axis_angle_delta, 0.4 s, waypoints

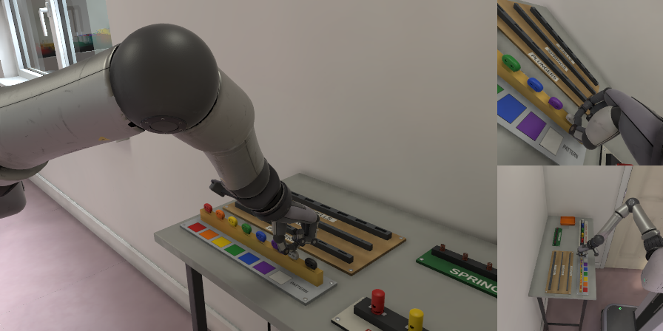R 471 -241 822, 1 0 -100, 100 -4 1, 0, tips 14 34 90, 17 42 91, 6 37 57, -9 35 50. Base. Camera 8 -771 1265, 54 75 -38, 80 -60 -5

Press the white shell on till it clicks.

position: -0.2 2.6 0.6; rotation: -0.28 0.94 -0.19 0.2; thumb: 0.1 0.2 0.0; index: 0.0 -0.2 -0.1; middle: 0.0 0.0 0.1; ring: 0.0 0.0 0.0
base: 0.0 0.0 0.0
